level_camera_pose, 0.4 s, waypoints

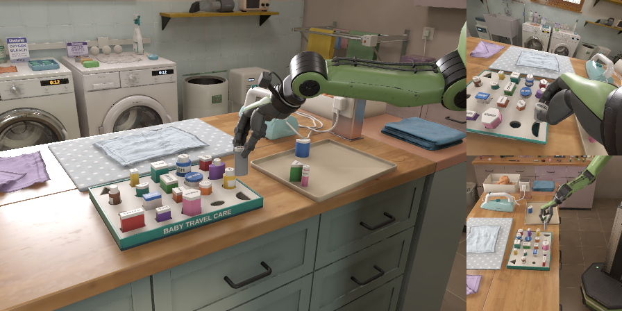R 28 332 820, -33 93 -16, -36 3 93, 11, tips 15 34 124, 23 61 125, 7 60 125, -10 42 56. Base. Camera 467, 1 39 92, 100 -2 0
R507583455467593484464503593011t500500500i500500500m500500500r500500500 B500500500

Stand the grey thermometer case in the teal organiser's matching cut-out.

R495591445467592478449502586000t501511497i499495498m500494498
